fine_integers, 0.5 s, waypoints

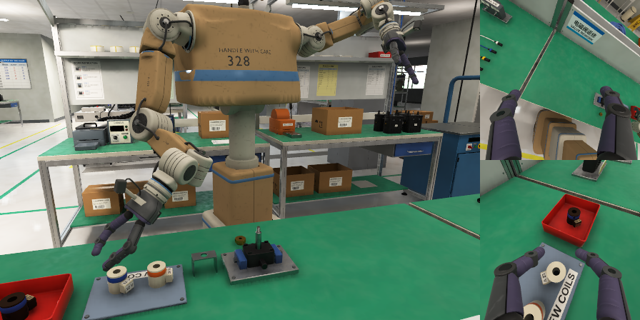R 366 -511 88, 18 -74 -65, -97 -23 -1, 49, tips 0 -33 146, 0 33 147. L 370 371 455, 60 -21 -77, 16 -91 37, 126, tips 0 75 146, 0 -74 147. Base. Camera 955 -515 419, -85 45 -25, 47 88 0
36650,-51087,8802,19229,-15320,9001,4945,0,-3316,14633,0,3289,14680,37022,37138,45502,26669,3927,8617,12610,0,7457,14601,0,-7409,14653,0,0,0

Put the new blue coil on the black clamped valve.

36628,-46749,8510,17327,-16760,8100,5001,0,-3341,14637,0,3329,14685,36991,37225,45488,26672,3918,8626,12610,0,7458,14600,0,-7410,14652,1,-1,2
